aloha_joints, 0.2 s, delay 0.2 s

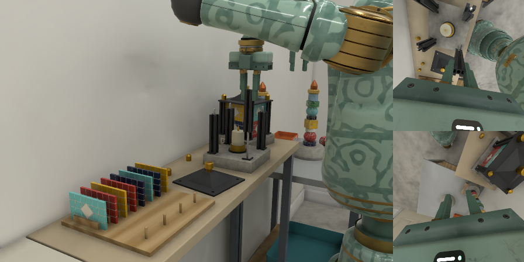R joints 128 76 -104 123 -118 125 -124, 361 -347 273, 1 0 -100, 78 62 1, 34. L joints 111 18 -95 112 -109 102 -24, 368 22 219, 0 0 -100, -100 -7 0, 22. Torso joints 353. Base. Camera -83 943 379, 55 -80 -25, -83 -56 0
[1.935, 0.314, -1.652, 1.959, -1.896, 1.783, -0.427, 0.20, 2.239, 1.326, -1.809, 2.152, -2.055, 2.175, -2.172, 0.31, 0.353, 0.000, 0.000, 0.000]

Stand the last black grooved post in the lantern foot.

[1.816, 0.306, -1.738, 1.982, -2.005, 1.680, -0.347, 0.00, 2.239, 1.327, -1.808, 2.153, -2.055, 2.176, -2.172, 0.31, 0.353, 0.000, 0.000, 0.000]
